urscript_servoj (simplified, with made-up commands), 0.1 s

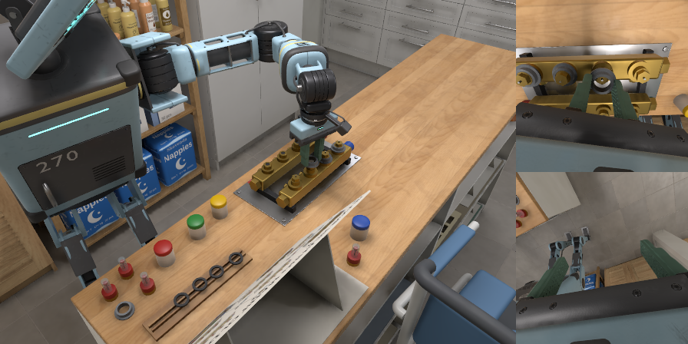R joints 40 133 6 116 -42 92 -157, 307 -394 345, 0 0 -100, 0 -100 0, 110. L joints 127 84 -101 108 -87 93 20, 409 481 112, 0 0 -100, -7 -100 0, 31. Torso joints 438. Base. Camera 989 -93 763, -62 43 -65, 59 80 -3
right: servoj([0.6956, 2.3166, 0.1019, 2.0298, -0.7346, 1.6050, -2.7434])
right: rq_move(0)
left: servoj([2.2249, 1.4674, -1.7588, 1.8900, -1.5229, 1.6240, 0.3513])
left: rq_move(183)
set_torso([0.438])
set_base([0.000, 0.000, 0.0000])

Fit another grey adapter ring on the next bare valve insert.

left: servoj([2.2049, 1.4699, -1.7670, 1.8932, -1.5346, 1.5970, 0.3513])
left: rq_move(255)
set_base([0.000, 0.000, 0.0001])
